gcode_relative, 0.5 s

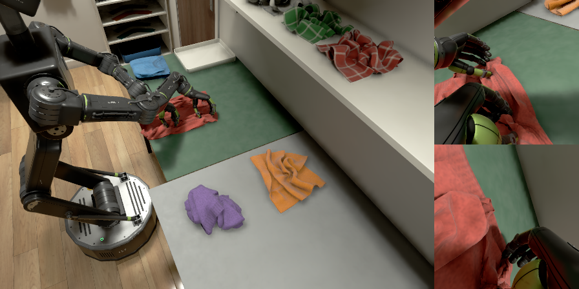R 615 -70 823, 0 -53 -85, 100 -3 2, 43, tips 15 18 124, 21 76 125, 4 76 125, -13 76 122, -28 78 109. L 435 -67 826, -1 -25 -97, -100 7 -1, 21, tips 15 -33 124, 21 -70 125, 4 -67 125, -13 -64 121, -28 -66 109. Base. Camera 224 -1034 1803, 28 59 -76, 91 -42 0

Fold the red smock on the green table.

T1 G91 G1 X-5.5 Y-0.1 Z57.3 A11.7 B0.0 C0.2 S60.4
T1 M100 (thumb) -0.1 -4.0 0.1
T1 M100 (index) 0.0 4.0 0.0
T1 M100 (middle) 0.0 3.5 0.0
T1 M100 (ring) 0.0 4.0 0.0
T1 M100 (little) 0.0 3.5 0.0
T2 G91 G1 X5.6 Y21.2 Z56.1 A5.8 B-0.2 C-0.2 S61.7
T2 M100 (thumb) -0.1 22.5 0.3
T2 M100 (index) 0.0 -13.0 0.0
T2 M100 (middle) 0.0 -18.1 0.7
T2 M100 (ring) 0.0 -21.1 0.0
T2 M100 (little) 0.4 -18.9 -0.2
